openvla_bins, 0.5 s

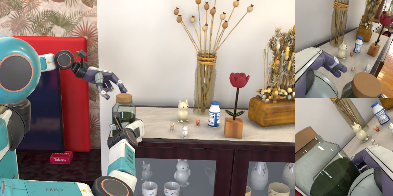R -85 96 1329, -50 -7 86, 86 -16 49, 81, tips 16 0 123, 22 98 121, 4 94 123, -13 94 120, -28 91 104. L -118 -17 1322, 54 81 -24, -66 23 -71, 68, tips 15 -6 122, 24 -90 123, 6 -89 123, -9 -31 78, -18 -32 69. Camera 579, 2 -95 -32

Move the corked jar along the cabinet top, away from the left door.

128 128 128 128 128 128 180 128 128 128 128 128 128 128 128 128 128 128 128 128 128 128 126 128 129 126 128 127 188 128 128 128 128 128 128 128 128 128 128 128 128 128 129 129
